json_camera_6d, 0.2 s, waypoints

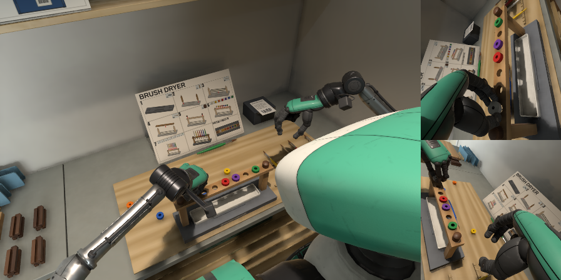R 245 -24 781, -17 80 57, -93 -32 17, 33, tips 15 23 124, 24 71 125, 6 71 125, -10 40 66, -21 39 60. L -52 157 730, -18 61 77, -57 58 -59, 17, tips 15 -30 124, 23 -62 125, 6 -62 125, -10 -43 56, -22 -42 51. Base. Camera 763, -5 -75 -66
{"right": {"position": [0.245, -0.024, 0.781], "rotation": [-0.319, 0.503, -0.803, -0.932, -0.322, 0.169], "gripper": 0.033, "thumb": [0.015, 0.023, 0.124], "index": [0.024, 0.071, 0.125], "middle": [0.006, 0.071, 0.125], "ring": [-0.010, 0.040, 0.066], "little": [-0.021, 0.039, 0.060]}, "left": {"position": [-0.052, 0.157, 0.730], "rotation": [0.805, 0.542, -0.242, -0.566, 0.575, -0.591], "gripper": 0.017, "thumb": [0.015, -0.030, 0.124], "index": [0.023, -0.062, 0.125], "middle": [0.006, -0.062, 0.125], "ring": [-0.010, -0.043, 0.056], "little": [-0.022, -0.042, 0.051]}, "base": [0.000, 0.000, 0.000]}

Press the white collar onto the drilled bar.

{"right": {"position": [0.245, -0.024, 0.781], "rotation": [-0.319, 0.503, -0.803, -0.932, -0.322, 0.169], "gripper": 0.033, "thumb": [0.015, 0.023, 0.124], "index": [0.024, 0.071, 0.125], "middle": [0.006, 0.070, 0.125], "ring": [-0.010, 0.040, 0.066], "little": [-0.021, 0.039, 0.060]}, "left": {"position": [-0.049, 0.159, 0.730], "rotation": [0.809, 0.529, -0.258, -0.565, 0.577, -0.589], "gripper": 0.002, "thumb": [0.016, -0.043, 0.120], "index": [0.022, -0.056, 0.123], "middle": [0.006, -0.055, 0.122], "ring": [-0.010, -0.042, 0.056], "little": [-0.021, -0.041, 0.051]}, "base": [0.000, 0.000, 0.000]}
